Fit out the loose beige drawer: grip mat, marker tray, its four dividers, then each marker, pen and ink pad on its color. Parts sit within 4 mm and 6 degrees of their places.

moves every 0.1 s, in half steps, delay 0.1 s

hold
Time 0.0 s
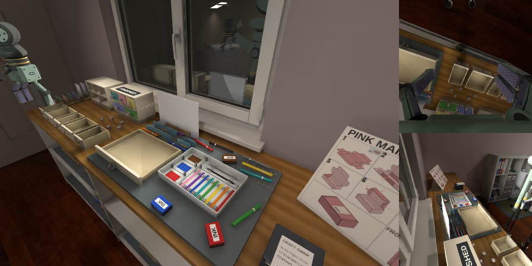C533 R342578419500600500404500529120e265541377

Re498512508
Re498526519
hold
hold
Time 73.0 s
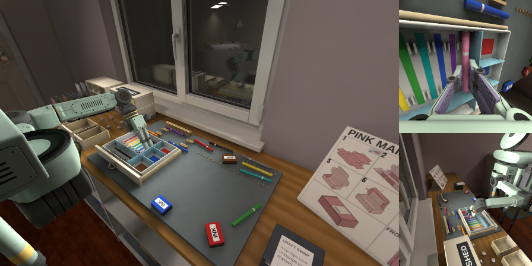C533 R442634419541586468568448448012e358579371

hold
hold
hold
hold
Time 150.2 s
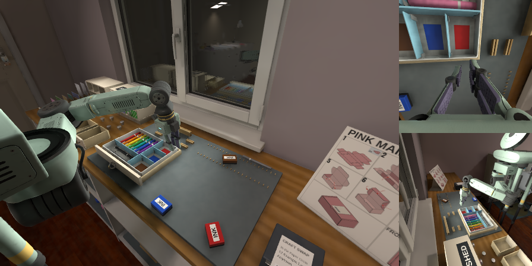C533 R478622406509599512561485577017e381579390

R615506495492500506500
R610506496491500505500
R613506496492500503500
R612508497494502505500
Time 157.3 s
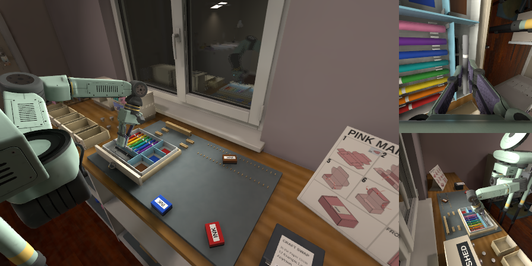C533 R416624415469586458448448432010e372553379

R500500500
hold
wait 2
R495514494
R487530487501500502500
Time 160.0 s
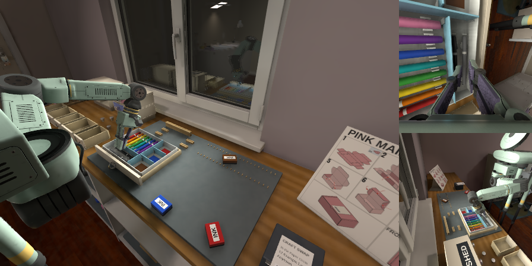C533 R417624414468586460448449432014e373552379

R583470456510542490540
R592480439512556486540
R593488433511560484540
R587496430509558483539
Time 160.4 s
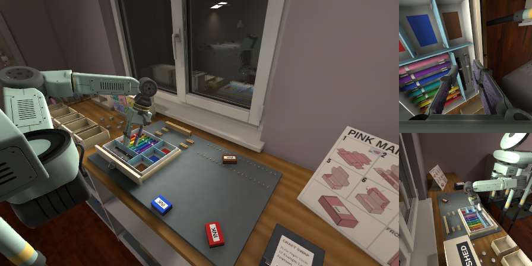C533 R432618406465590474428457446036e375548379

R591500427508560481500
R589504426504560479500
R587506426501560479500
R588508424500560477500e539514528
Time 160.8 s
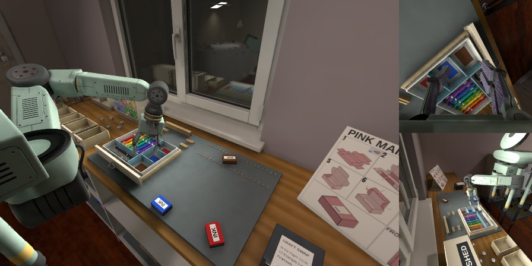C533 R451618391470595495407469480071e380548383

R588510422498560478500
R587510423494560479500
R585510424493560481500
R588510422491562479500
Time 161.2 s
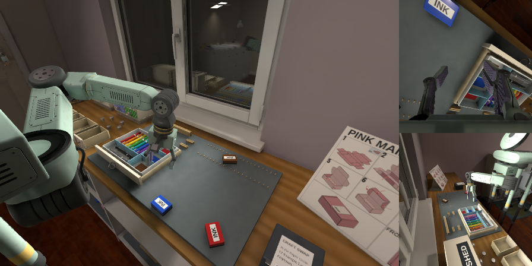C533 R471620373486599505405485528075e394553392

R584508425491558482500
R569506439491544485500
R553504457493530491500
R530502477495516494500
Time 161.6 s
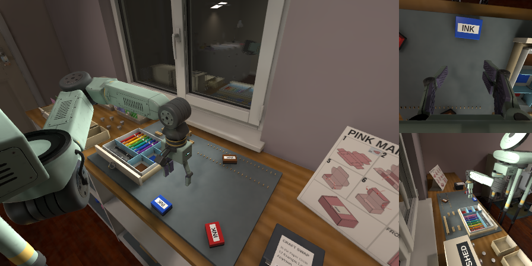C533 R486621360498600503419497559075e405557397

hold
hold
hold
B499501500
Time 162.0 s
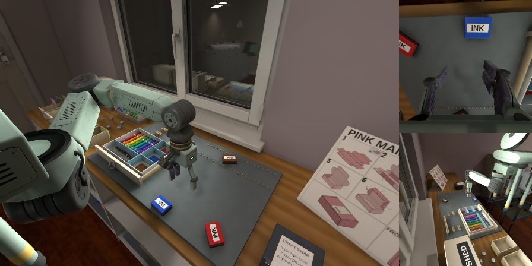C533 R490621357501600501424500565075e409559398

B491504500
B476509500
B462513500
B456515500
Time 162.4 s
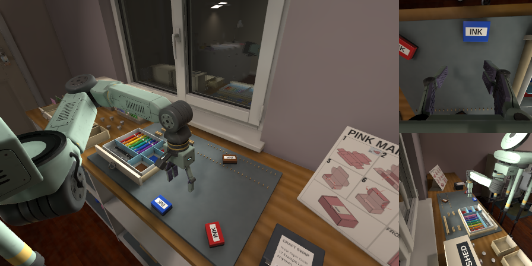C533 R486622355500600500424500565075e405559396

B460515500
B472511500
R501502502 B488505500
hold
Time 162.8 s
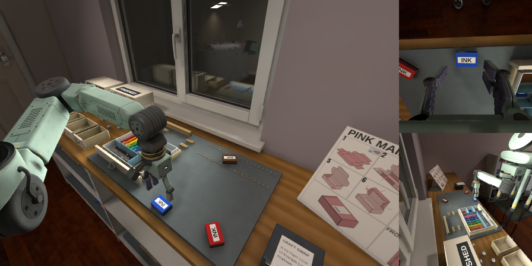C533 R470621345501600501424500564075e389559386

hold
hold
hold
hold
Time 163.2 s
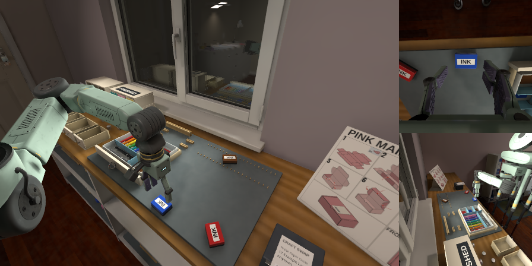C533 R471621345501600500424500564075e390559386

R500504500
R498520501
R498538501
R498546501498502501500
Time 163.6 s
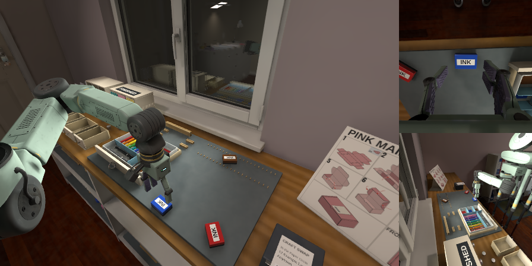C533 R471623345501600501424500565075e390560387

R498544501
R500538500
R502528499
R500516500
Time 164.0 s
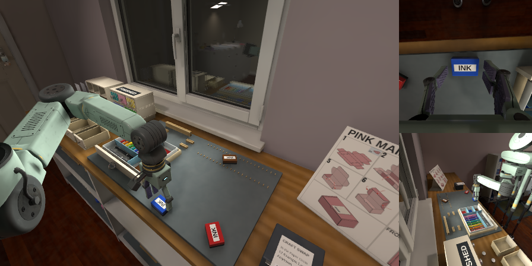C533 R471632346500600500424500565075e391564388

R498508501
R500504500
hold
hold
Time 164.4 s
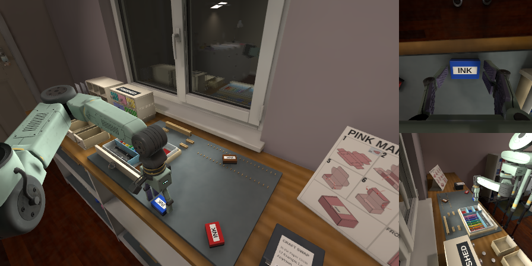C533 R471635345500600500424500565075e391565388

R500498500500500500485
hold
hold
hold
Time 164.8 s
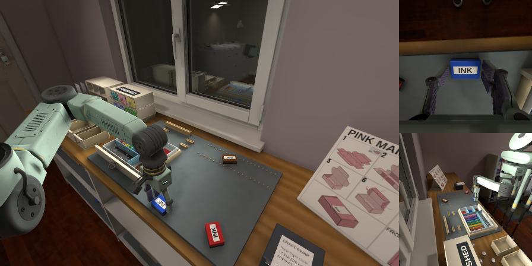C533 R471635345500600500424500565066e391565388

hold
R500500500500500500496
hold
hold
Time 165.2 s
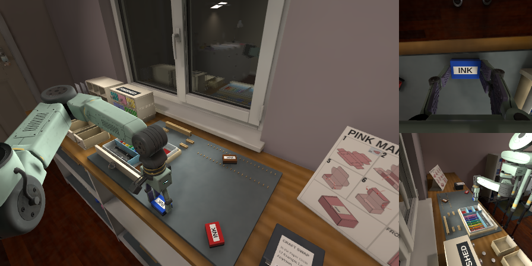C533 R471635345500600500424500565062e391565388

hold
hold
hold
R501500502
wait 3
R500490500
R500476500500498500500
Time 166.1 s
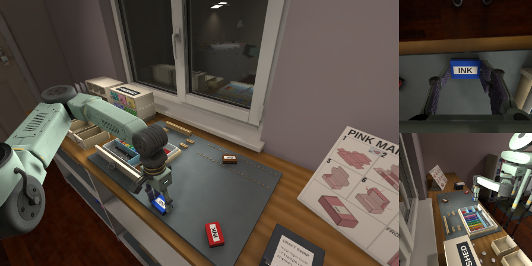C533 R471634346500600500424500565062e391565388

R496460511500494500500
R491450525500486500500
R488454537500458500500
R487464545501428502500
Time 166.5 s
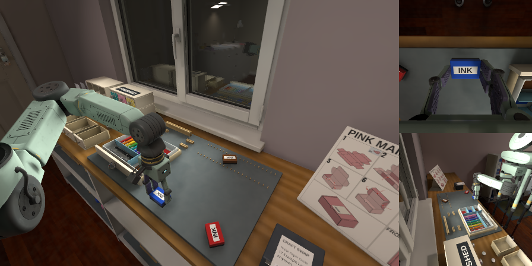C533 R470626349501600500419500559062e388562387

R485474549501412502500
R484478551500410500500
R484482551500412500500
R483484553500410500500
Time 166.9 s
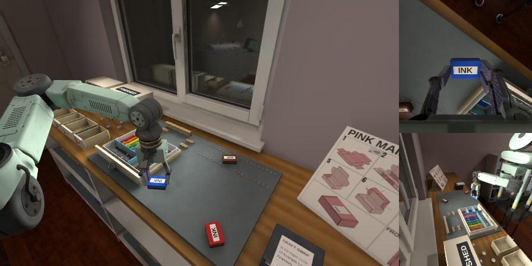C533 R466620361500600500400500492062e378554382

R485488552500410500500
R483490553500410500500e471502489
R483492553502412499500e477510493
R483494556503410500500
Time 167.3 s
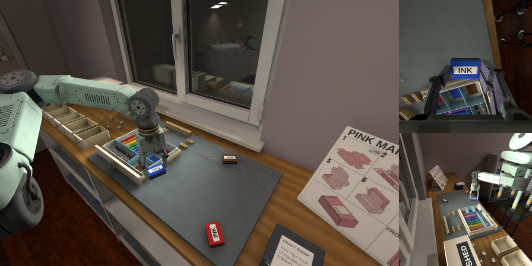C533 R463618370500600499421500439062e374552379

R482494555501410502500
R482496555500410500500e482508493
R483498556500410500500e483518498
R484502555500410500500e488502494
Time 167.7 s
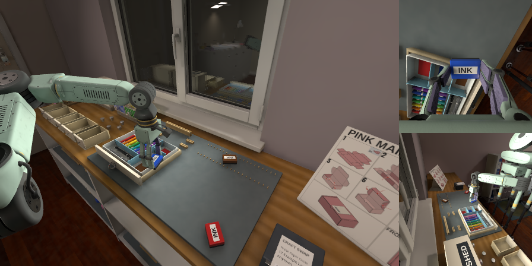C533 R459617384500600499483499402062e369553377

R483502553501412502500
R482504552503412500500e491488492
R483508553502410499500e490516500
R484514551502414499500e492520503
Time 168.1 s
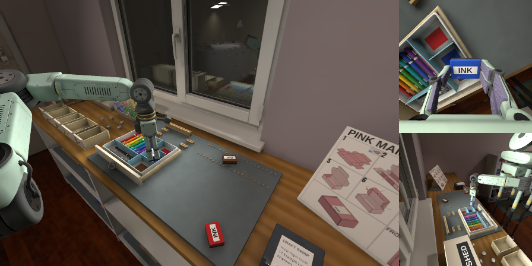C533 R456617393500600500539500408062e368551375

R485518547500426500500
R488516537500442500500
R493512521500466500500
hold
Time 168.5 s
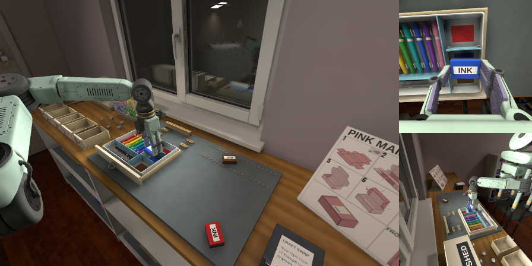C533 R453621403500600499579499438062e366553376

R500500500
hold
R500502500
R501516502
R501530502
